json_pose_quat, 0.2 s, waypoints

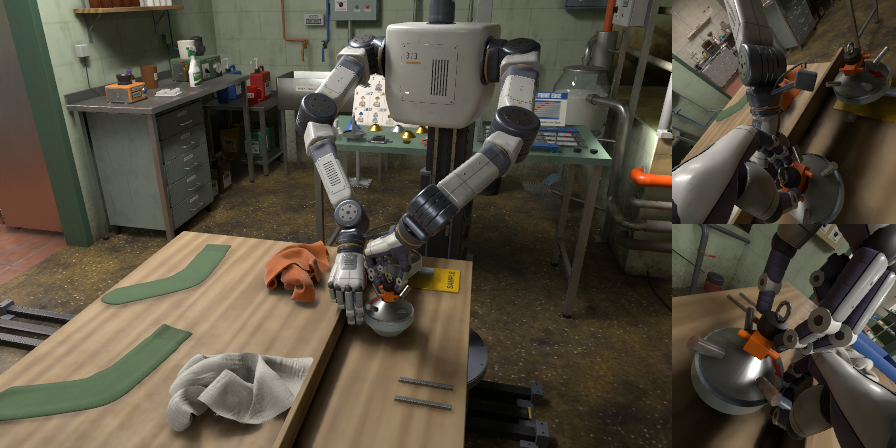R 677 73 23, 14 11 -98, 91 37 18, 13, tips 15 32 124, 23 60 125, 7 60 125, -11 43 56, -22 42 51. L 654 138 117, 0 1 -100, 22 97 1, 30, tips 15 -24 124, 23 -68 126, 6 -69 126, -10 -43 56, -22 -42 51. Base. Camera 1494 517 662, -78 -47 -41, -51 86 -2
{"right": {"position": [0.677, 0.073, 0.023], "rotation": [0.027, 0.554, 0.827, 0.088], "gripper": 0.013, "thumb": [0.015, 0.032, 0.124], "index": [0.023, 0.060, 0.125], "middle": [0.007, 0.060, 0.125], "ring": [-0.011, 0.043, 0.056], "little": [-0.022, 0.042, 0.051]}, "left": {"position": [0.654, 0.138, 0.117], "rotation": [0.000, 0.113, 0.994, 0.003], "gripper": 0.030, "thumb": [0.015, -0.024, 0.124], "index": [0.023, -0.068, 0.126], "middle": [0.006, -0.069, 0.126], "ring": [-0.010, -0.043, 0.056], "little": [-0.022, -0.042, 0.051]}, "base": [0.000, 0.000, 0.000]}

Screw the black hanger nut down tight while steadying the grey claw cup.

{"right": {"position": [0.677, 0.074, 0.023], "rotation": [0.028, 0.556, 0.826, 0.087], "gripper": 0.000, "thumb": [0.015, 0.048, 0.119], "index": [0.022, 0.051, 0.122], "middle": [0.006, 0.055, 0.123], "little": [-0.021, 0.041, 0.052]}, "left": {"position": [0.654, 0.139, 0.118], "rotation": [0.000, -0.031, 1.000, 0.003], "gripper": 0.041, "thumb": [0.016, -0.019, 0.124], "index": [0.024, -0.074, 0.126], "middle": [0.006, -0.075, 0.126], "ring": [-0.010, -0.041, 0.062], "little": [-0.022, -0.040, 0.055]}}
